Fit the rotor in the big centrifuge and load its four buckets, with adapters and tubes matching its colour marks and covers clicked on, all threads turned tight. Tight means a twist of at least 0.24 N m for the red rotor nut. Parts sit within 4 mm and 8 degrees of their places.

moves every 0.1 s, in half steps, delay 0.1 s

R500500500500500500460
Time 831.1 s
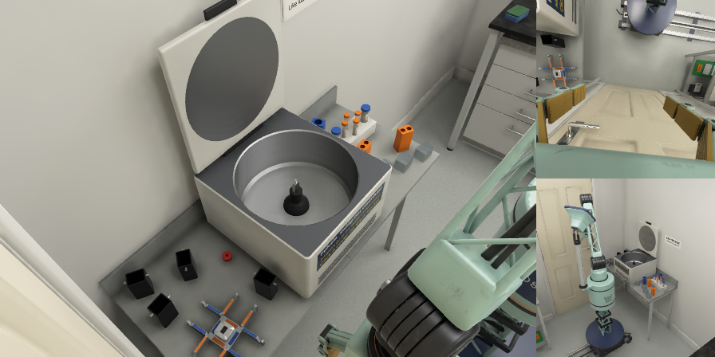C550 R533697291500600500575500434176e599525335

R488506509500500500460
R468516523500498500460
R443532540
R430550552500498500500
R423562556500496502500
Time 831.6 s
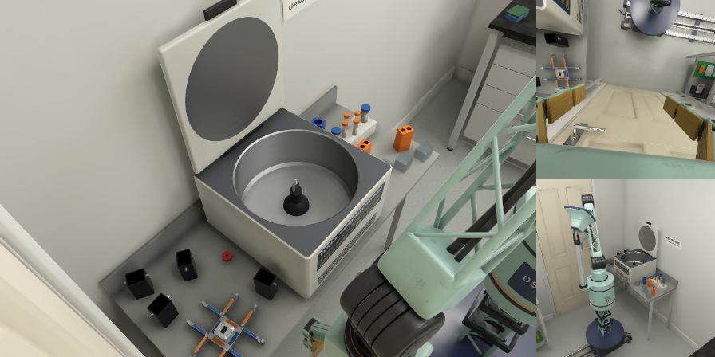C550 R525702297501600500576499434172e594528336

R423568558501496504460
R423568558501496504460
R421568556501496504460
R423568558501496504460
R422568560501496504467
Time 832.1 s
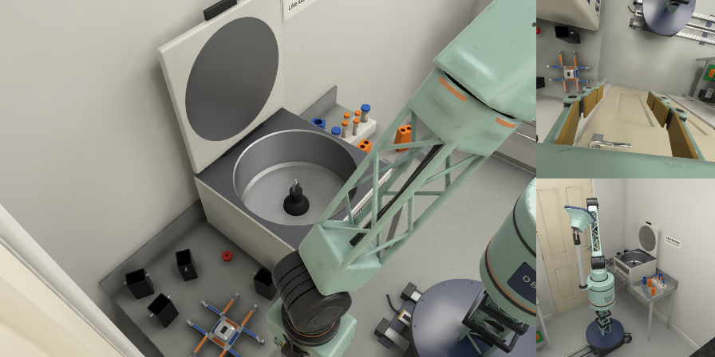C550 R505719311502600499578498437101e573540339

R422562562501494504500
R418556563
R417552565501496504500
R415552564501496504500
R415554564503496505500
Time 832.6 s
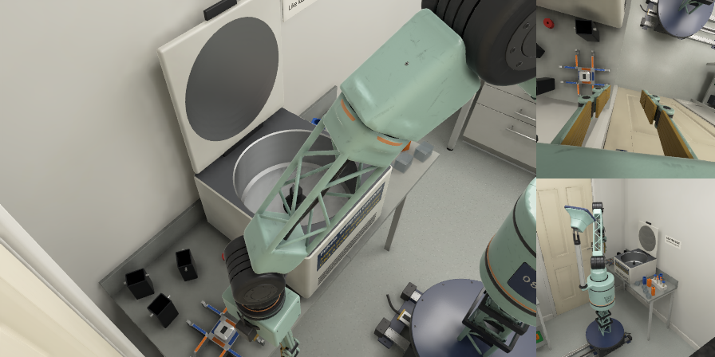C550 R484735328502600499581498441076e554555347

R416556562503496505500
R416560560
R416562560501496506500
R423564556
R429564551
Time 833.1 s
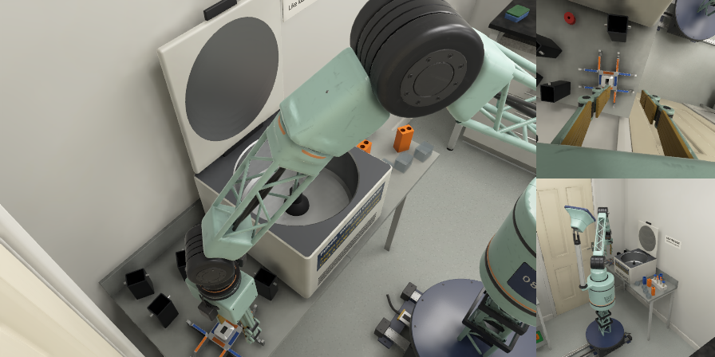C550 R462750343502600499583498444076e537573356

R443560540
R463550526
R483532512
R493514503
hold
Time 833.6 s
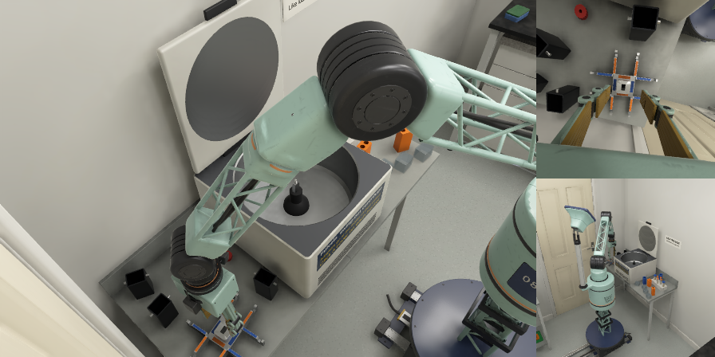C550 R452762351501600499583499444076e527588362

R500498500
hold
hold
R496520501500500500488
R493542503500498500500
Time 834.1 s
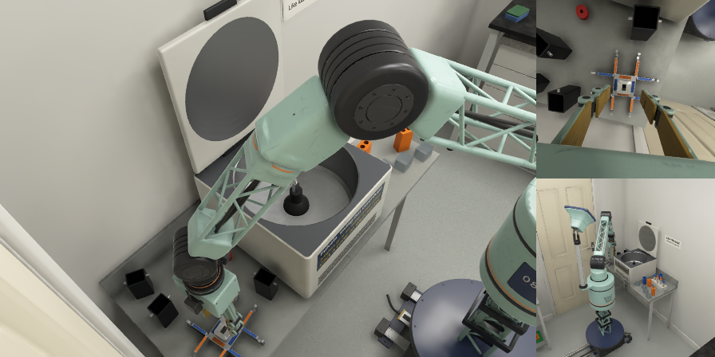C550 R452762351500600500583500444076e527587362

R493562503
R498562501500498500500
R498556501
R498552501500498502500
R500540500
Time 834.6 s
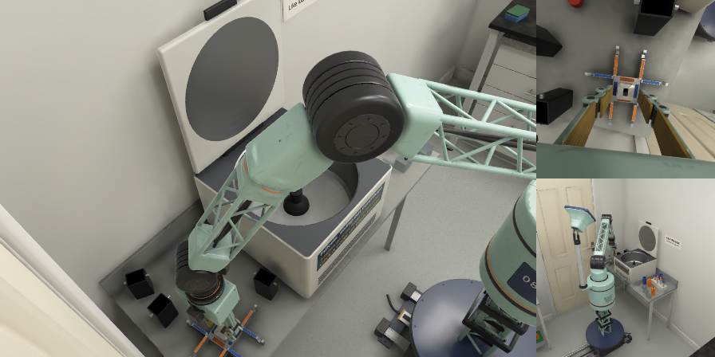C550 R450777352501600500584499445064e522598361

R502530500
R500514500
hold
R500500500
R502500500500500500460
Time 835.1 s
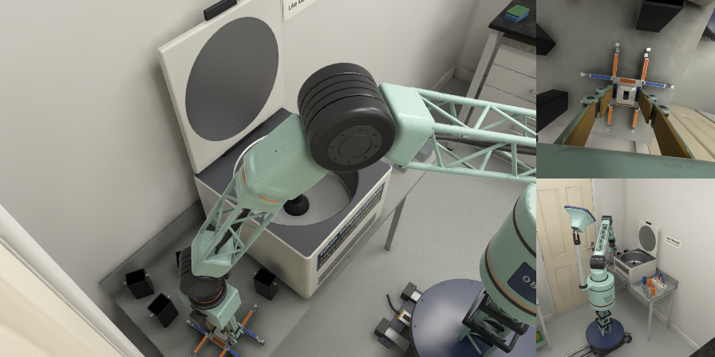C550 R450782352500600500584500445064e520603361

R500500500500500500460
R500500500500500500460
R500500500500500500460
R500500500500500500460
R500500500500500500490
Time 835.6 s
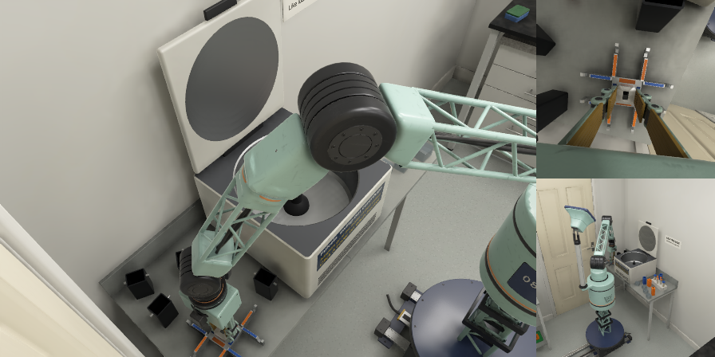C550 R451782352500600500584500445041e520603361

R500500500500500500490
R500500500500500500490
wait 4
R500478500
R500452502
R497418505
R495394511
R500384518
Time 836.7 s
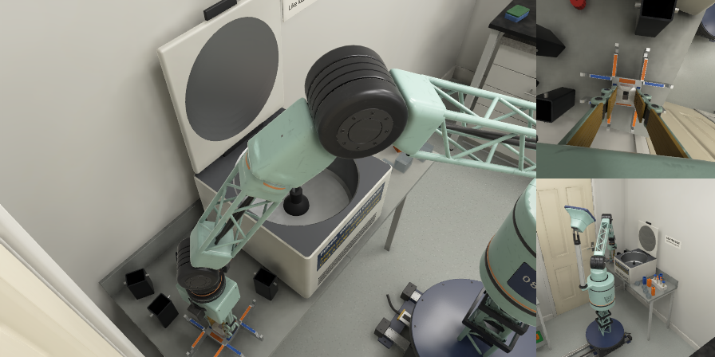C550 R450772352499600500584500445041e523596362

R501380521
R502384525500502500500
R506386528500504498500
R509386533500506498500
R514388538
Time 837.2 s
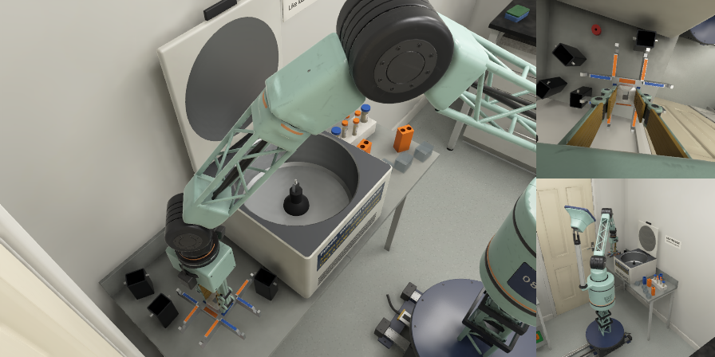C550 R451743359500600500583500444041e533576367

R520394546500504500500
R527400553500506500500
R534410564500506498500
R542420574501506496500
R551438582
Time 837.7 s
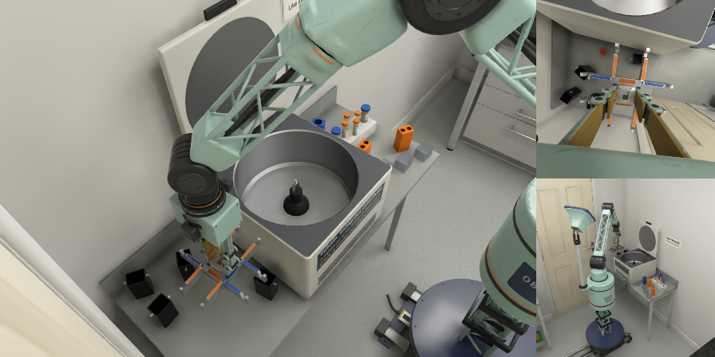C550 R459716374499600499580500440041e549555378

R557452589502504499500
R561466592502506499500
R563476593503506497500
R564488593501506496500
R564494593501506496500
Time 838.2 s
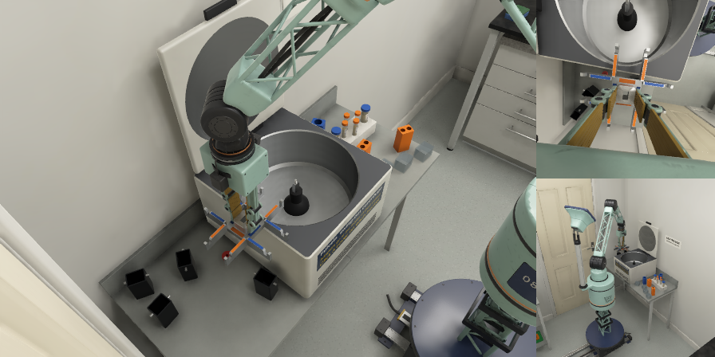C550 R473709395499600500577501436041e559545388

R566498596
R564500595502504499500
R564506595502506499500
R564506595
R563508593503504497500
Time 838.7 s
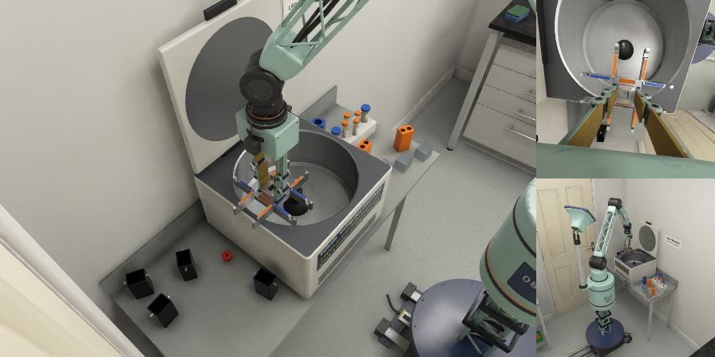C550 R490710420499600499574500433041e568539402

R561512592
R557520589
R551524580
R536528558
R521530534
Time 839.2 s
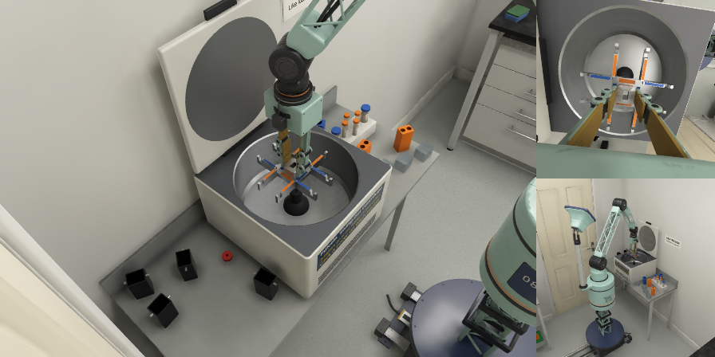C550 R504715442499600499573500432041e573538416

R509520514
hold
hold
hold
R496510499
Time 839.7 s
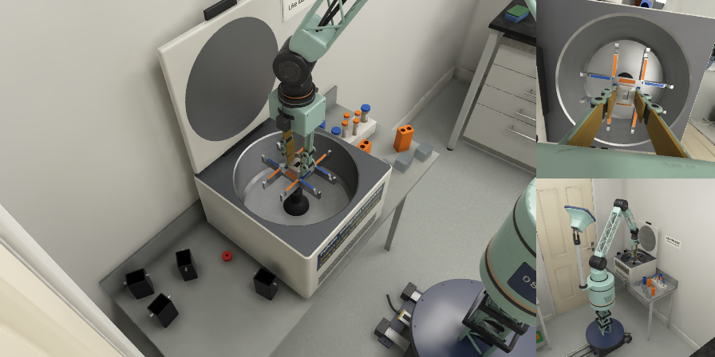C550 R506719445500600500573500432041e572540419

R492524500498498500500
R490534500500496500500
R494534499
R499528498
R502524500
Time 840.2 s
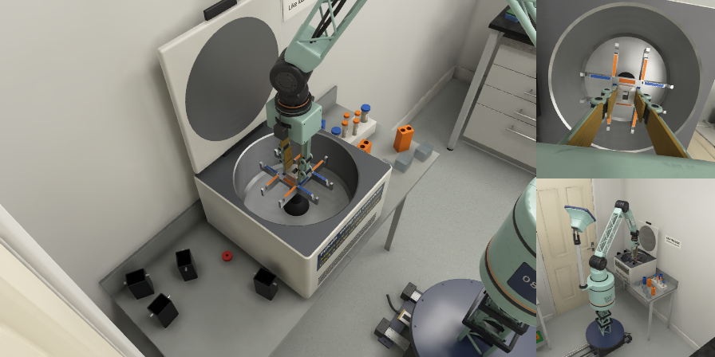C550 R504728445500600501574500433041e566545421

R502522500
R500522500
R500528500
R500532500
R500536500
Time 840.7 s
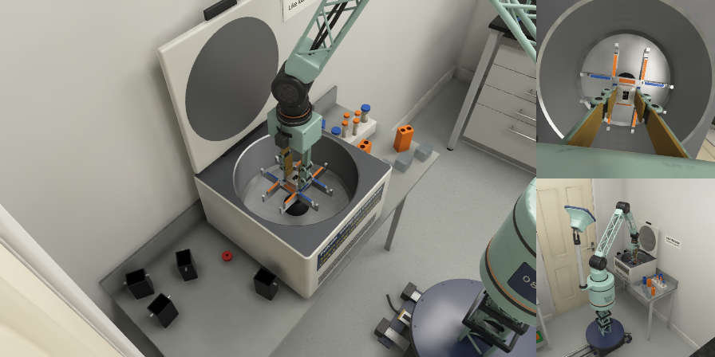C550 R504735445500600500574500433041e562549422

R500532500
R500518500
hold
hold
R500504498500500500513
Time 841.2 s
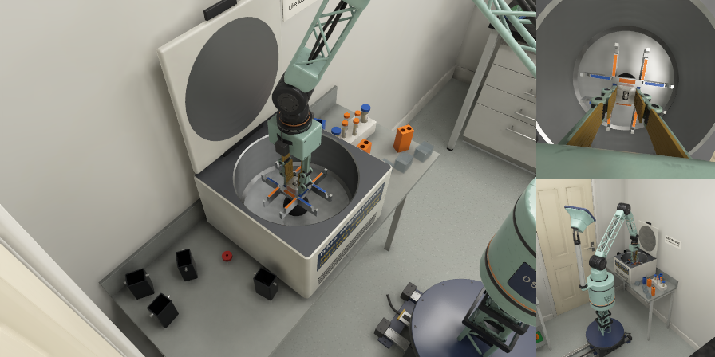C550 R504740445500600500574500433041e559553424

hold
hold
R500502500
hold
hold
R498470500
